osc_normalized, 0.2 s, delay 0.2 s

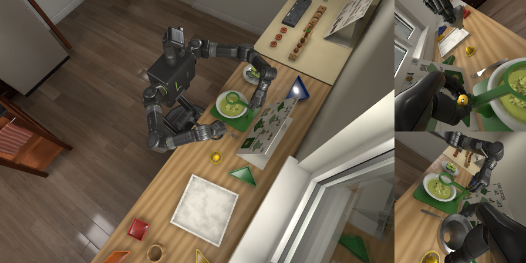R 495 -206 260, -1 0 -100, 15 99 0, 85, tips 15 -4 125, 23 96 126, 6 97 126, -10 43 56, -22 42 51. L 563 94 181, 0 0 -100, -17 98 0, 18, tips 22 -29 124, 24 -63 125, 6 -61 124, -10 -40 59, -21 -40 53. Base. Camera 772 -598 1387, -29 27 -92, 80 59 -8

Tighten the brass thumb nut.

[0.000, 0.000, 0.000, 0.000, 0.000, 0.000, -0.46, 0.000, 0.000, 0.000, 0.000, 0.000, 0.000, 0.000, 0.000, 0.000, 0.000, 0.000, 0.000, 0.000, 0.000, 0.000, 0.003, 0.003, 0.000, -0.003, -0.001, -0.110, 0.95, -0.013, 0.000, 0.000, 0.000, 0.000, 0.000, 0.000, 0.000, 0.000, -0.006, -0.004, -0.010, -0.001, -0.001, -0.008, 0.000, 0.000, 0.000]
